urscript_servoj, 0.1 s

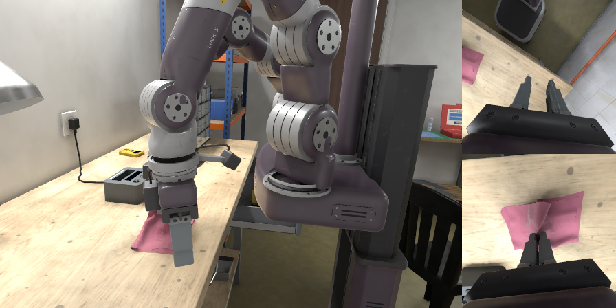R joints -43 35 20 92 0 34 37, 367 95 215, 0 -1 -100, -11 99 -1, 9. L joints 44 5 22 127 -4 30 -18, 236 366 285, -8 -3 -100, -38 92 0, 32. Torso joints 778. Base. Camera 105 785 562, 14 -95 -27, -99 -16 4
servoj([-0.7465, 0.6144, 0.3438, 1.6047, -0.0033, 0.5857, 0.6378]) # right
rq_move(232) # right
servoj([0.7593, 0.0883, 0.3856, 2.2225, -0.0634, 0.5200, -0.3101]) # left
rq_move(169) # left
set_torso([0.778])
set_base([0.000, 0.000, 0.0000])

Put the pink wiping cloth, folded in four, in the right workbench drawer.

servoj([-0.7462, 0.6528, 0.3645, 1.5926, -0.0035, 0.5366, 0.6376]) # right
rq_move(242) # right
set_base([0.000, 0.000, 0.0001])
